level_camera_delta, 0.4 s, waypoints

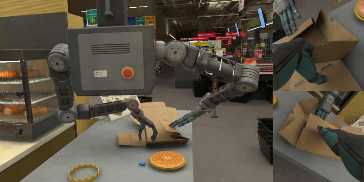R 291 481 1286, -7 100 1, -97 -7 21, 33, tips 55 104 74, 27 146 94, 6 159 94, -17 146 96. L 42 502 1261, -13 99 -1, -99 -13 -10, 58, tips 15 -10 124, 21 -84 126, 4 -83 125, -13 -83 122. Base. Camera 1344, -1 17 99, 100 4 0

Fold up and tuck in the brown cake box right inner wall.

R502494499501501509491t500500499i499496506m496486516r500498502 L497507499500500502476t500488500i500512500m500512500r500512500 B500500500
